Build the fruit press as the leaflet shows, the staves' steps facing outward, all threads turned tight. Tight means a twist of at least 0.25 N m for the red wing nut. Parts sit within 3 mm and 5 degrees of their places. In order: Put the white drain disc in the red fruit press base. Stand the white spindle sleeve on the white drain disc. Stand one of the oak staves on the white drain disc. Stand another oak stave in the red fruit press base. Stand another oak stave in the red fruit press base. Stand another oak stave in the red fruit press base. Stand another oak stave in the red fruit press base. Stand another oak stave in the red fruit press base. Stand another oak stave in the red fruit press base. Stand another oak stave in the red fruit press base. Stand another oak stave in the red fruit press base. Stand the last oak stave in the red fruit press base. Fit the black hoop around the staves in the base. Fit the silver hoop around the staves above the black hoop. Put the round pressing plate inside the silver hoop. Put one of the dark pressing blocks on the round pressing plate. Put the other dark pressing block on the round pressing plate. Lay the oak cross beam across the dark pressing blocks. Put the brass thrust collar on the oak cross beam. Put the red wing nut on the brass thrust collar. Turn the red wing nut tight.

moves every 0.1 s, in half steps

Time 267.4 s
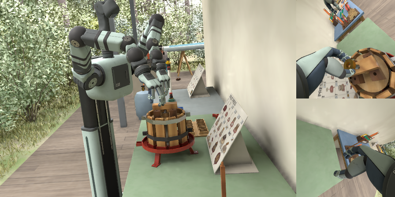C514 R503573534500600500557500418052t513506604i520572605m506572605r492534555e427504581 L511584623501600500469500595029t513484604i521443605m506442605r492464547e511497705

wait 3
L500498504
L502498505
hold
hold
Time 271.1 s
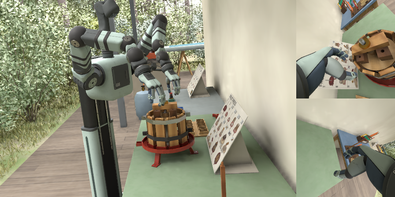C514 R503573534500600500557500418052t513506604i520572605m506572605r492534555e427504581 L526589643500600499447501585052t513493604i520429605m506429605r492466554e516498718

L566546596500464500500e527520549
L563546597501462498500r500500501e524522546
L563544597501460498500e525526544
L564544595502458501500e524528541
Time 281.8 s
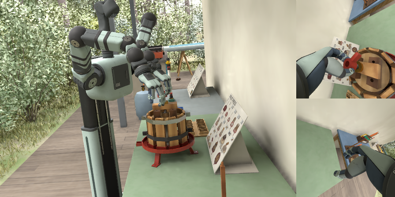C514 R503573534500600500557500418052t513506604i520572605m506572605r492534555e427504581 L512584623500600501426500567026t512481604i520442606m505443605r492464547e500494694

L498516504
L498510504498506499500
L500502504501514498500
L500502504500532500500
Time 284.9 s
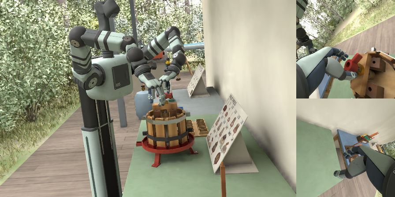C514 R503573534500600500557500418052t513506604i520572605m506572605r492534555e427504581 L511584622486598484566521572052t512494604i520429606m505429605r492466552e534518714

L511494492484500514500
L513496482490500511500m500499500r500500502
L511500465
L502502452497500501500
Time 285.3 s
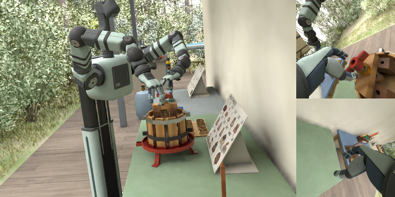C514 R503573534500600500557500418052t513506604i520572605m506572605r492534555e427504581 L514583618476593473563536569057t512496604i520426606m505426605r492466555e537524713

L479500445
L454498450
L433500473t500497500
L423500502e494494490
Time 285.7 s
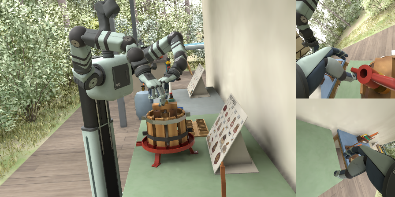C514 R503573534500600500557500418052t513506604i520572605m506572605r492534555e427504581 L506584608476593473563536569059t512498604i520426606m505426605r492466555e535524703

L433498536
L453498562t501497501
L485500575t502498501
L516500575
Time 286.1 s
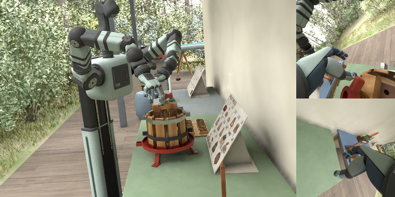C514 R503573534500600500557500418052t513506604i520572605m506572605r492534555e427504581 L496584618477593473563536568055t512493605i520426606m505426605r492466555e536521711

L546500561t502501500
L564502537t501502500
L572502503t501503500
L565502472
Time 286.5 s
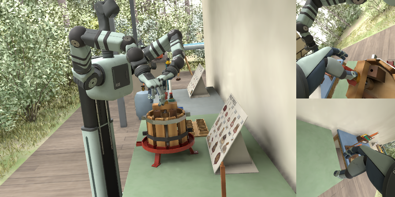C514 R503573534500600500557500418052t513506604i520572605m506572605r492534555e427504581 L506584626476593472563536568054t514493605i520426606m505426605r492466555e537522720

L545502446t499503499
L519500431t498503499
L486500430t496502499
L456500440
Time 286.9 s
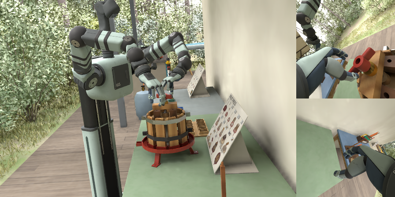C514 R503573534500600500557500418052t513506604i520572605m506572605r492534555e427504581 L515584614476593473563536569059t515498604i520426606m505426605r492466555e537525708

L434498467t497498500e492504462
L424498495
L431498530t500497500
L447498556
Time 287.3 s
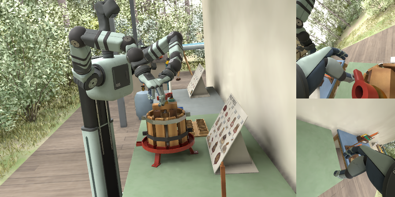C514 R503573534500600500557500418052t513506604i520572605m506572605r492534555e426504581 L499584609476593473563536568059t510497604i520426606m505426605r492466555e535523704

L477500573t502497501
L507502575t503499501
L538502562
L560502541t503501500
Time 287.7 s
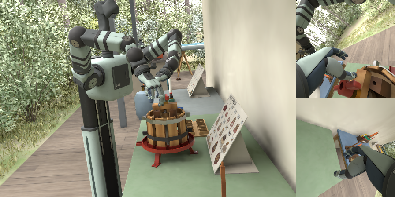C514 R503573534500600500557500418052t513506604i520572605m506572605r492534555e427504581 L500585624477593472563536568055t512493605i520426606m505426605r492466555e536521717

L561500513t502502500
L549500491
L532502485t500503500
L515500487t499503500
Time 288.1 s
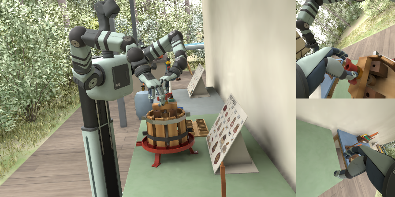C514 R503573534500600500557500418052t513506604i520572605m506572605r492534555e427504581 L511585624476593473563536569056t515494605i520426606m505426605r492466555e538523718

L505498494t498503499
L501498498t497502499
hold
Lt497501500
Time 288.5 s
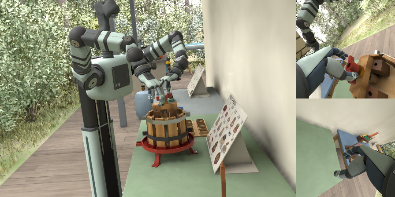C514 R503573534500600500557500418052t513506604i520572605m506572605r492534555e427504581 L511585623476593473563536569058t515496604i520426606m505426605r492466555e538523717

Lt496500500
hold
hold
hold
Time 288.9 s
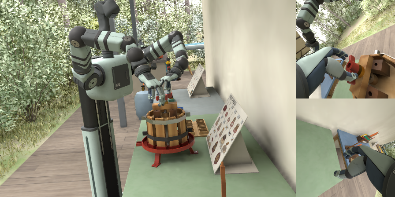C514 R503573534500600500557500418052t513506604i520572605m506572605r492534555e427504581 L511585623476593473563536569058t513496604i520426606m505426605r492466555e538523717

hold
L507498495t497499500
L514498485
L516498468
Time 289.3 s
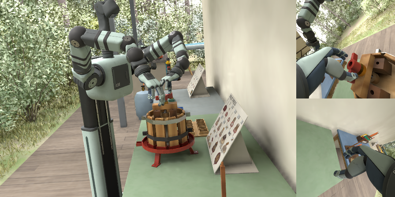C514 R503573534500600500557500418052t513506604i520572605m506572605r492534555e427504581 L513585621476593473563536569058t512496604i520426605m505426605r492466555e538524716

L511498452
L489498441
L462498443t498498500
L438498462t499497500e493504461
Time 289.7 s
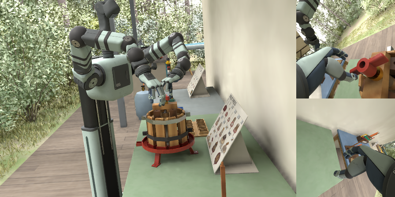C514 R503573534500600500557500418052t513506604i520572605m506572605r492534555e427504581 L511585609476593473563536569059t510497604i520426605m505426605r492466555e537525705

L427498490
L429498525t502497500
L444500553
L472500569t503498501
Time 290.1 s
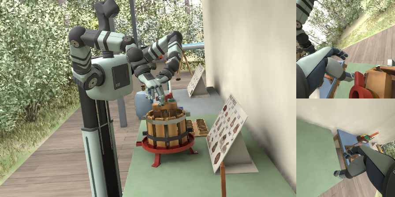C514 R503573534500600500557500418052t513506604i520572605m506572605r492534555e427504581 L497585612477593473563536568056t509495604i520426606m505426605r492466555e536523706

L502500577t504499501
L533502568
L556502548t504502500
L570502517t503503500
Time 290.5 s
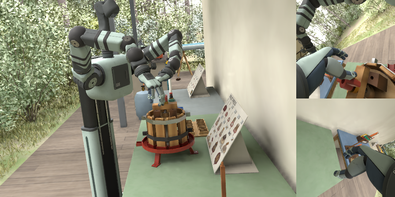C514 R503573534500600500557500418052t513506604i520572605m506572605r492534555e427504581 L501585624477593472563536568053t512492605i520426606m505426605r492466555e537522719

L571502488t502504499
L555502458t500504499
L532500436t498504499
L500500428t497503500
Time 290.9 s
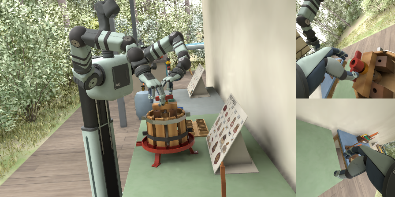C514 R503573534500600500557500418052t513506604i520572605m506572605r492534555e427504581 L515585618476593473563536569058t517496604i520426606m505426605r492466555e538525712

L471500434t496501500e496518437
L445498454t496499500e494510454
L429498480t497497500e491496473
L426498514t498496500
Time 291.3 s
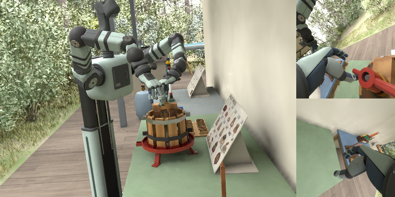C514 R503573534500600500557500418052t513506604i520572605m506572605r492534555e427504581 L505586607476593473563536569060t511499604i520426606m505426605r492466555e536526703

L436498542
L463498564t502496501
L491500576499500502500
L522502572t504499501
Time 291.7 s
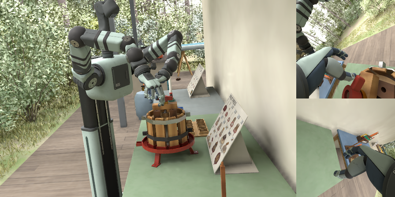C514 R503573534500600500557500418052t513506604i520572605m506572605r492534555e427504581 L497586618476593472563536568055t510493604i520426606m505426605r492466555e537523712

L548502556
L560502528t503502500
L560502501t502503500
L547502483
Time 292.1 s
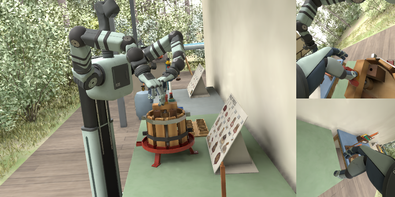C514 R503573534500600500557500418052t513506604i520572605m506572605r492534555e427504581 L508586625476593472563537568054t515493605i520426606m505426605r492466555e538524719

L532500476t499504499
L519498476
L511498479t495503499
L508498484t492502500
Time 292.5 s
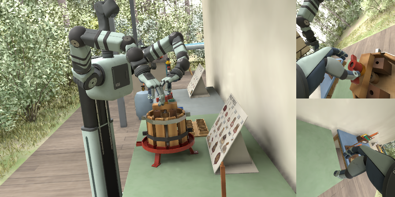C514 R503573534500600500557500418052t513506604i520572605m506572605r492534555e427504581 L512586621475593473563536569058t521497604i520426606m505426605r492466555e538525715

L507500486
Lt489499500
Lt488498500
Lt486497500
Lt484496500
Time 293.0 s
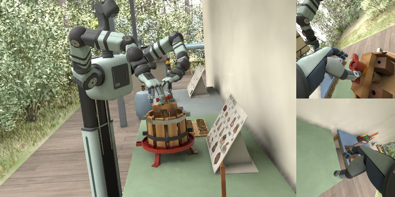C514 R503573535500600500557500418052t513506604i520572605m506572605r492534555e427504581 L513586620475593473563536569060t524499604i520426606m505426605r492466555e538526714

Lt483495500
Lt481495500
Lt480494500
Lt479494499
